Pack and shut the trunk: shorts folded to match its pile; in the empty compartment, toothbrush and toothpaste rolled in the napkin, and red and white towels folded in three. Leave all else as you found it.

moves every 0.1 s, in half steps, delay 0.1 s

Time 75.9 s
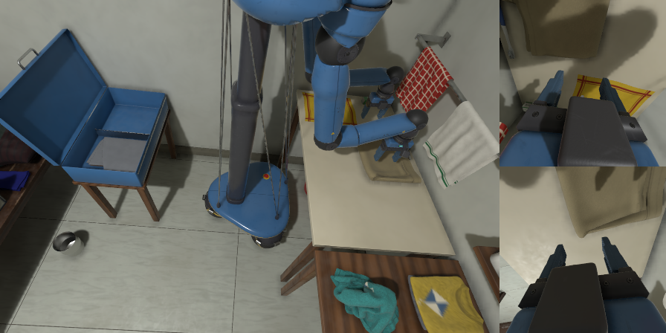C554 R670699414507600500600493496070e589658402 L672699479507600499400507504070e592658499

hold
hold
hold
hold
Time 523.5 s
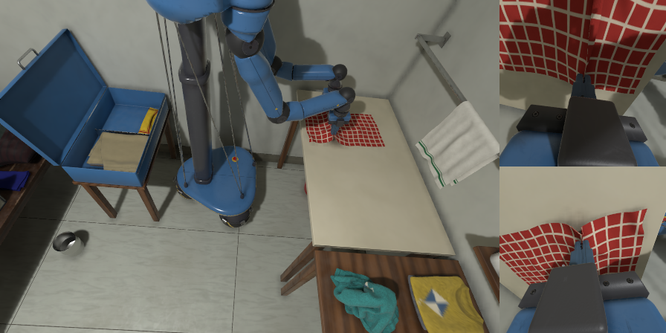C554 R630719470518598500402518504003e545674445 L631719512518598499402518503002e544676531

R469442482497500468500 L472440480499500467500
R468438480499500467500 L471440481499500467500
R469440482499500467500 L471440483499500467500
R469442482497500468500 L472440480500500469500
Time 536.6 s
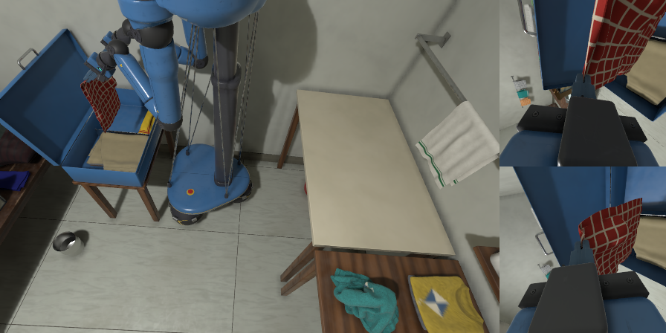C554 R345680525426567502567575498003e455682543 L344680484425566502566575498002e438682436

R504516549501502488500 L504516547500502487500
R505516547500502487500 L505516547500500487500
R505514547500502487500 L504514545500500487500
R506514548501502488500 L504514545500502487500
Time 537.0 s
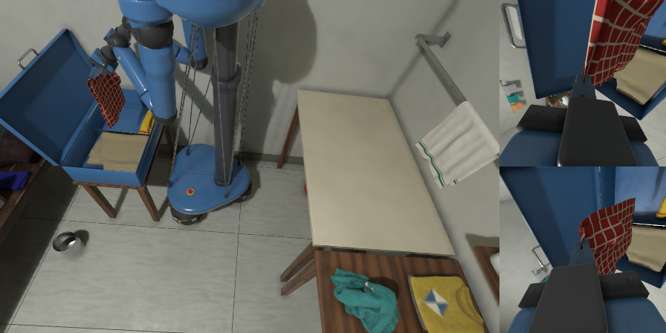C554 R346683536432573502573568497003e454682541 L344683494432573502573568498002e431681443

R506516544501500488500 L505514542501502488500
R508514538501500488500 L508514538499500489500
R509514536500500487500 L509514536498500487500
R506514535498500487500 L508514534500500487500
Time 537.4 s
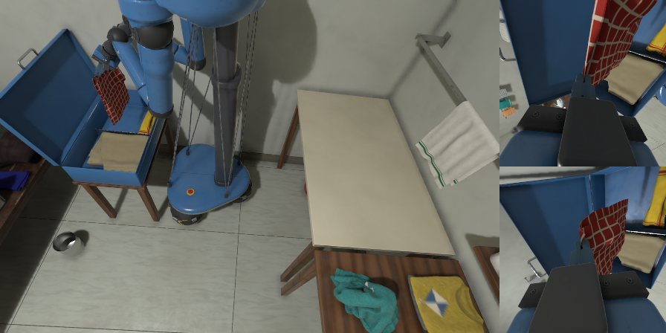C554 R348687545439579502579561498003e451682540 L346687503439579502579561497002e427680450

R506514535499502489500 L506514535501500488500
R507514537501502488500 L508514534499500489500
R507514537501500488500 L509512536499500489500
R509512536501500488500 L509512536500500487500
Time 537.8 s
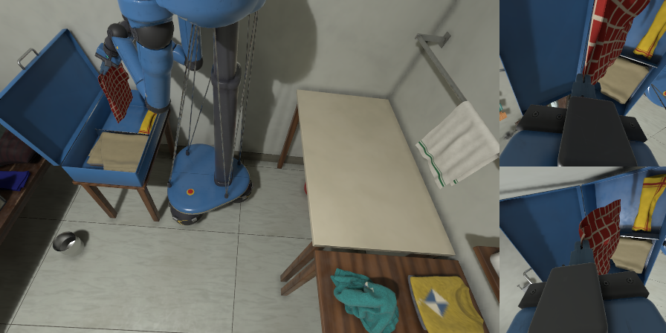C554 R349690553446584501584554497003e447682539 L348690511446584502584554497002e423678455

R509512536501500488500 L509514536500500487500
R508512534501500488500 L507512532499500489500
R504508521 L504506521
R501502506
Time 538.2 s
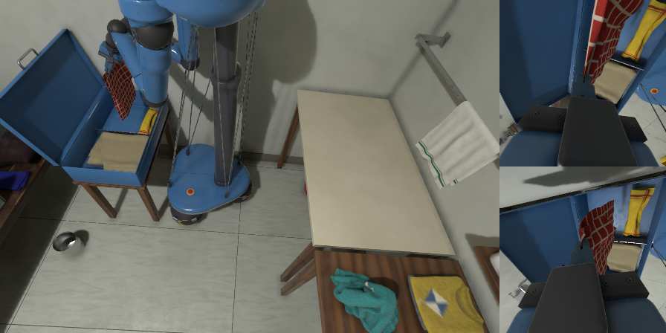C554 R350692560453588502588547497003e444683540 L349692518453588501588547497002e421676460

hold
hold
hold
hold
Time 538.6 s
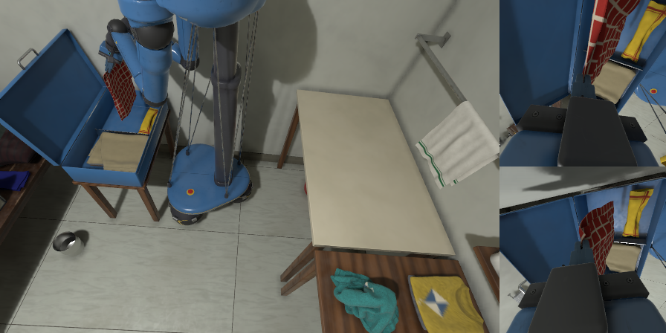C554 R351693560453588502588547497003e444683540 L349692518453588501588547497002e420676460

hold
R500506500e498508501 L502508499e499508498
R500520500e498520501 L502520499e499520498
R500534500e498534501 L500534500e499534498
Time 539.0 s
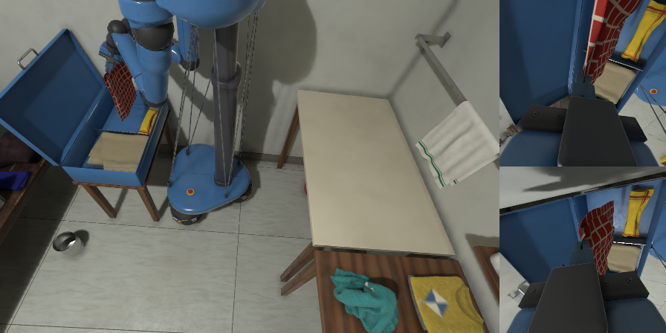C554 R350694560453588502588547497003e444683540 L349694518453588501588547497002e420676460

R500544500e502540499 L500544500e501542497
R500550500e504542498 L499550498e503544496
R500548500e502540499 L500548500e501542497
R500542500e500540500 L502544499e499540498
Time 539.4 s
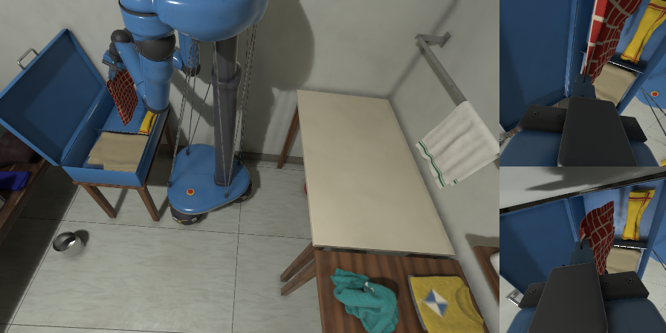C554 R350706560453588502588547497003e445694540 L349706518453588501588547497002e421687460

R503538501e498540501 L502538499e500540500
R503538501e498540501 L500536500e498540501
R500540500e498540501 L500538500e498540501
R500538500e498540501 L500540500e500540500
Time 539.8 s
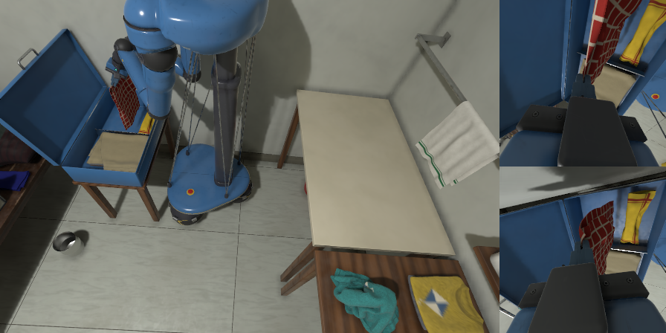C554 R351715560453588502588547497003e445703540 L349715518453588501588547497002e421696460

R500534500e495540503 L499536498e498540501
R500524500e490538503 L499522498e497536504
L502508499
hold
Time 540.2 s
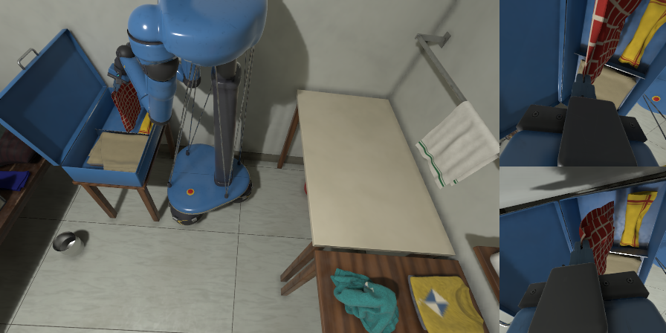C554 R351720560453588502588547497003e444710540 L349720518453588501588547497002e420703460

L500500500
hold
hold
hold
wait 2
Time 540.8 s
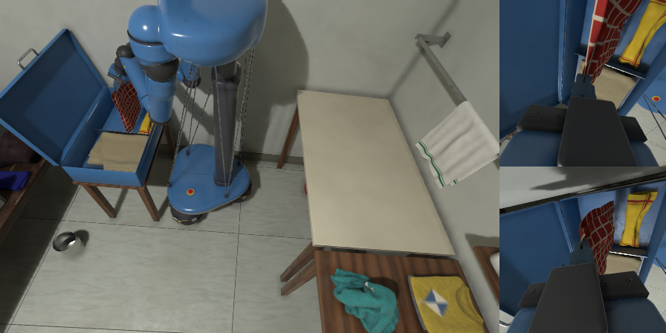C554 R351720560453588502588547497003e444710540 L349720518453588501588547497002e420703460

hold
R497508504499500498500 L497508504501500497500
R493514508498502496500 L495518507
R491516509 L491520509501500497500
R491518509501500497500 L490520507500500496500
